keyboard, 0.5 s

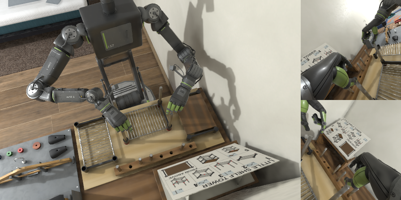R -122 950 356, 33 89 -30, 66 -45 -61, 22, tips 15 21 124, 15 72 126, 7 44 74, -10 40 66, -22 39 59. L 89 937 449, -29 90 -33, 42 43 80, 21, tips 15 -22 124, 15 -72 126, 7 -44 74, -10 -41 66, -22 -39 60. Base. Camera 1208, -1 88 47, 100 1 0

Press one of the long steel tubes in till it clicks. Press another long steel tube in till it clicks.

R> x1 L> a8 f4 s8 k4 e3 l4
